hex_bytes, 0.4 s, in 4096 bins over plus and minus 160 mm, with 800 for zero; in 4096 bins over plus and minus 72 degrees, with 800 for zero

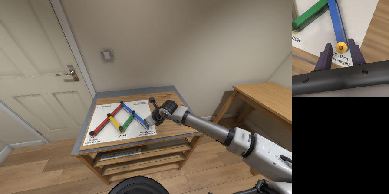R 15 481 378, -36 84 41, 75 0 66, 35. Base. Camera 1372, 0 62 79, 100 0 0

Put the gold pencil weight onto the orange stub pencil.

9E080A50C8008008005E1800800800
